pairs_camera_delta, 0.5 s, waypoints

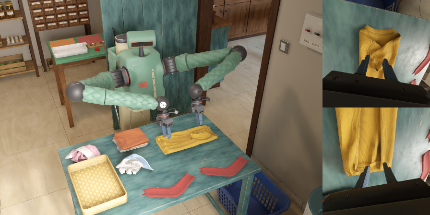R 35 174 1981, 16 95 26, 58 13 -81, 38. L 248 93 2086, 15 95 28, 26 23 -94, 37. Base. Camera 1282, -1 -84 -54

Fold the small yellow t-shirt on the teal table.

R: position x=+55 y=-50 z=+36 rotation rx=+2.5 ry=-22.3 rz=-4.3 grip=+3 | L: position x=+41 y=+1 z=-28 rotation rx=+11.5 ry=+18.8 rz=+12.2 | base forward=+0 left=+0 turn_left=+0.0
